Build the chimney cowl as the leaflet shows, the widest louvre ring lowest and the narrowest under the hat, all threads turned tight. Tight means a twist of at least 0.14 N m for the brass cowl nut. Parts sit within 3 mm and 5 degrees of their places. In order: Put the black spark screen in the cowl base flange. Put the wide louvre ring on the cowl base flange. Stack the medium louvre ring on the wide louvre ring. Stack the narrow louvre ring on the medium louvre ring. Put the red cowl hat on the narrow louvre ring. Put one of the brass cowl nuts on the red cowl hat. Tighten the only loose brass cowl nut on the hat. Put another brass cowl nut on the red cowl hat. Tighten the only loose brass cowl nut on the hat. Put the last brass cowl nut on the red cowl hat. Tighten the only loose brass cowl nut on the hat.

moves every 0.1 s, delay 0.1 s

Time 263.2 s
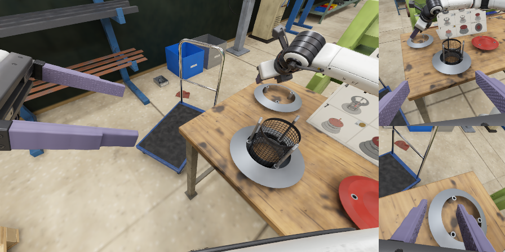C550 R577588384519571568595469506057e617546285 L474547297579552531541492409128e387576256

R502508496
hold
hold
hold
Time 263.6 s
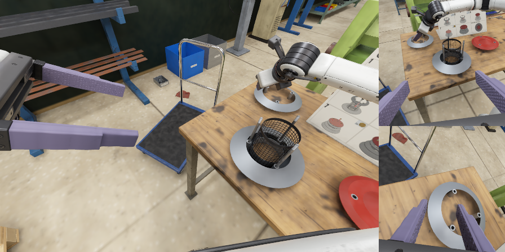C550 R578591382521571567594466507057e618546285 L474547297579552531541492409128e387576256

R500504502
R501510505500499500500
R503519509
R503525513
R503528514
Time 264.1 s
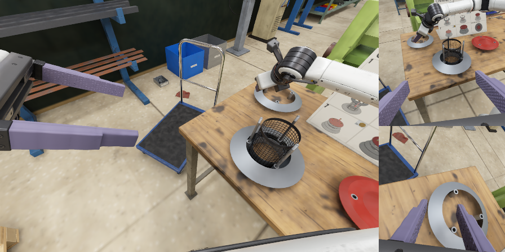C550 R579597385521571567594466507057e616549286 L474547297579552531541492409128e387576256

R504526513
R504523511
R503519510
R502515508
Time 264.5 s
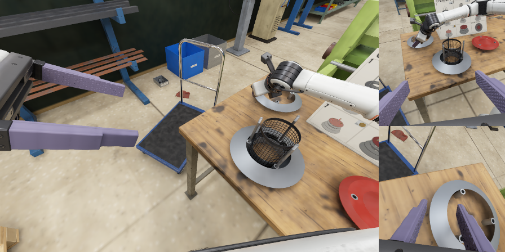C550 R580608391521571567594466507057e613553288 L474547297579552531541492409128e387576256

R502512507
R502509505
R501506503
hold
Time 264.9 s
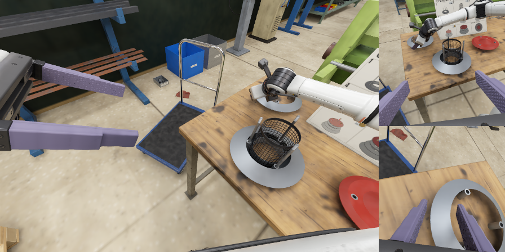C550 R581613394521571567594466507057e611555289 L474547297579552531541492409128e387576256

hold
R499500500
hold
R500500500500500500475
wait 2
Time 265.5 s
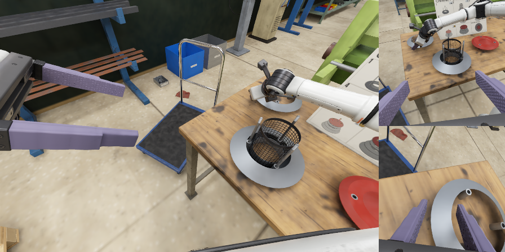C550 R581614394521571567594466507057e611555289 L474547297579552531541492409128e387576256

hold
hold
hold
R500499501
R500495501
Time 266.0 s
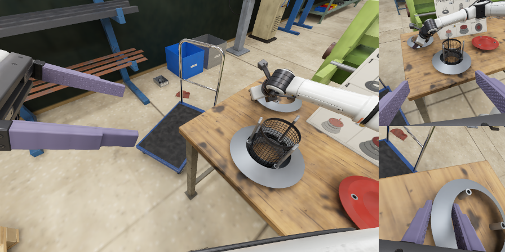C550 R581614394521571567594466507038e611555289 L474547297579552531541492409128e387576256

R500490500
R499481500500499500500
R496475500e502488502
R487474500500497499500
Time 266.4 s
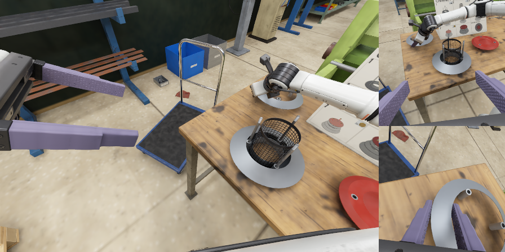C550 R580607394519572567594467508038e612552289 L474547297579552531541492409128e387576256

R475476500500493499500
R462480500500490499500
R452482500501487499500
R448483498501486499500
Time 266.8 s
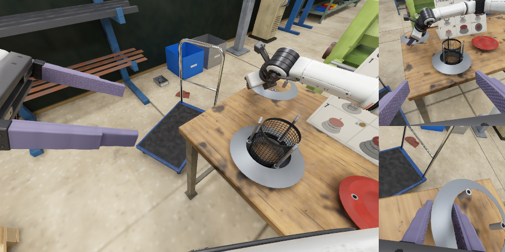C550 R564598394509571569592467522038e609549292 L474547297579552531541492409128e387576256

R448481498501487499500
R448480497500487499500
R448480496500486500500e485491512
R449479496501487500500e484490512
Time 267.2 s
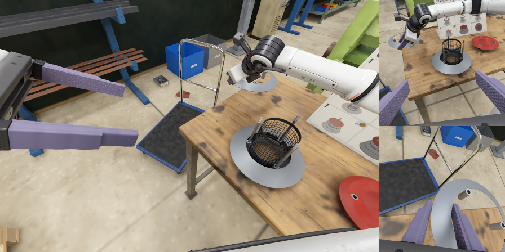C550 R541589392495572570585467541038e603547297 L474547297579552531541492409128e387576256

R450478494501487499500
R450478493501488499500
R450477493501488500500
R451477492501488500500
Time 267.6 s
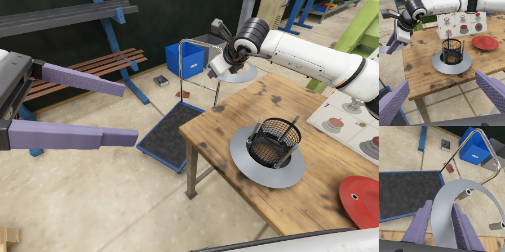C550 R519580389482571568576466556038e593543303 L474547297579552531541492409128e387576256

R452475491501488500500
R452476489501488499500
R452477489501488499500
R451478488501488500500
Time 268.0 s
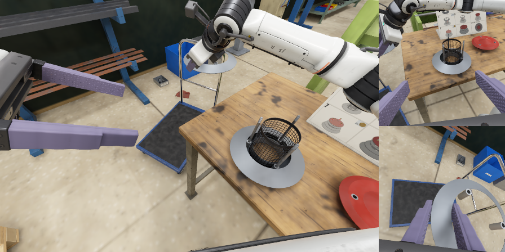C550 R497570385470571563564466569038e582539308 L474547297579552531541492409128e387576256

R451479486501488500500
R453482485501489500500
R457486486501490500500
R468491490501492500500
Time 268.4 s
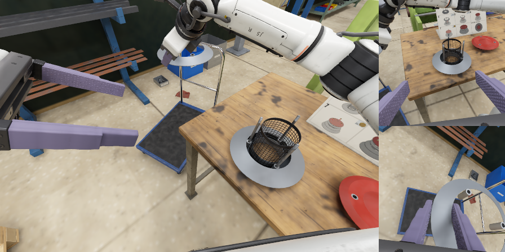C550 R476563378459571557551466579038e570535310 L474547297579552531541492409128e387576256

R480494493501494500500
R491497496
hold
hold
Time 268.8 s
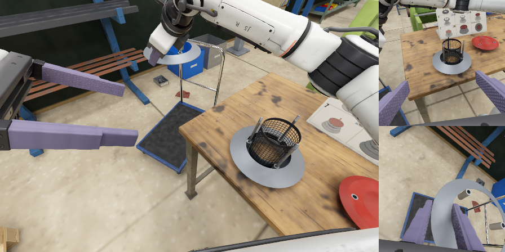C550 R471561377456571555547466582038e567534311 L474547297579552531541492409128e387576256

hold
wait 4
B498500497
B492500488
B484500476
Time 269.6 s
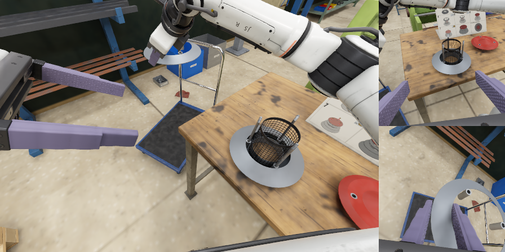C550 R471562376456571554547467582038e567534310 L474547297579552531541492409128e387576256

R502498499 B475501464
R503498499502500500500 B468501452
L501499499 B462502443
B457503436
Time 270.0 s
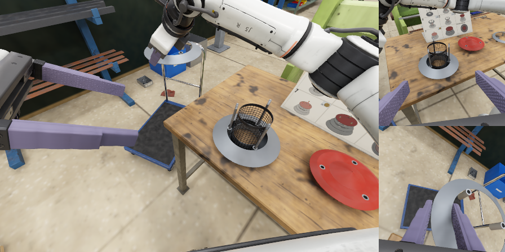C550 R471561377456571555547466581038e567535310 L474547297579552531541492409128e387576256

R500498499 B454503430
L500500499 B452503427
B451503426
B452504427
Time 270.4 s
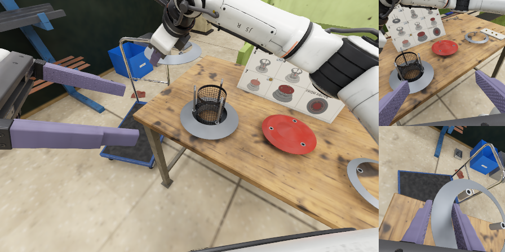C550 R471561377456571555547466581038e567535310 L474547297579552531541492409128e387576256

R500499499 B454504430
B458503435
B463502443
B469501453
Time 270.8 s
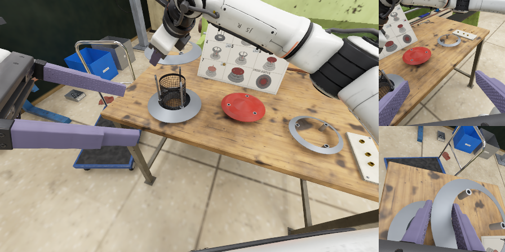C549 R472561377456571555547466581038e567535311 L474547297579552531541492409128e387576257

R498500500 L499500500 B476501463
L498500500 B484500475
R498500501 B492500487
hold
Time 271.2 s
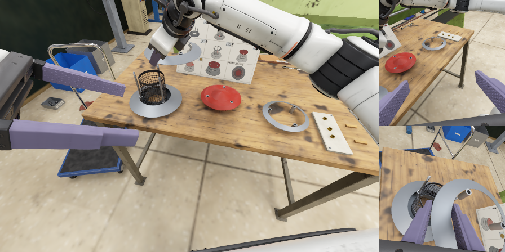C549 R471561377456571555547466581038e567535311 L474547297579552532541492409128e387576256

hold
R499499500
hold
hold
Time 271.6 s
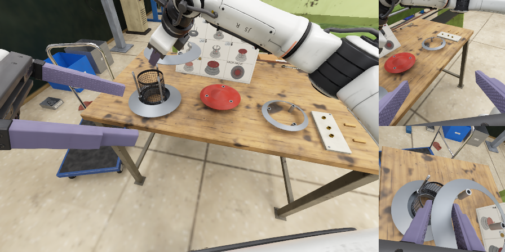C550 R471561377456571555547466581038e567535311 L474547297579552531541492409128e387576256

hold
R495500498501499500500
R488502495501497499500
R478505492501494499500
R470508489501491500500
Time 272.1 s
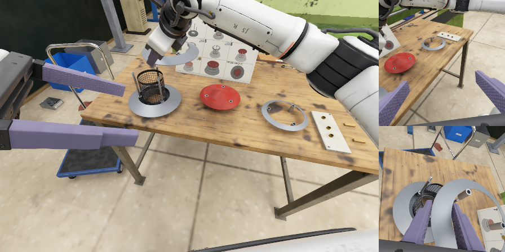C550 R467562375454571554544466583038e564535311 L474547297579552531541492409128e387576256

R467511488501490500500
R470512489501491500500
R478511492501493500500
R486508495501495500500
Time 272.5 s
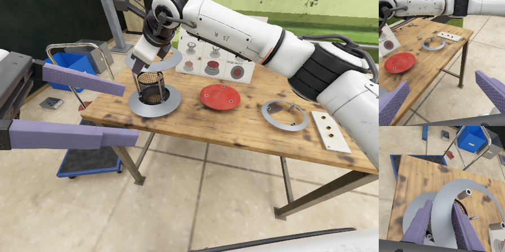C550 R454567370447571546532466588038e556538311 L474547297579552531541492409128e387576256

R494503498
hold
hold
hold
hold
